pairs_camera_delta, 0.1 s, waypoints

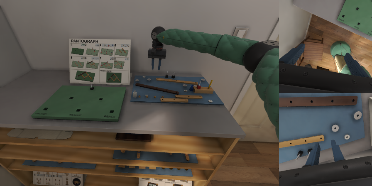R 112 -172 886, 0 83 56, -99 -10 14, 31. L -591 -208 263, 0 82 57, 99 -6 9, 110. Base. Head -6 34. Camera 465, 0 -82 -57

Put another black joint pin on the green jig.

R: position x=+50 y=-11 z=+19 rotation rx=+0.3 ry=-0.5 rz=-0.4 | L: position x=+1 y=+0 z=+0 rotation rx=+0.0 ry=+0.0 rz=+0.0 | base forward=+0 left=+0 turn_left=+0.0 | head pan=+0.5 tilt=+0.1
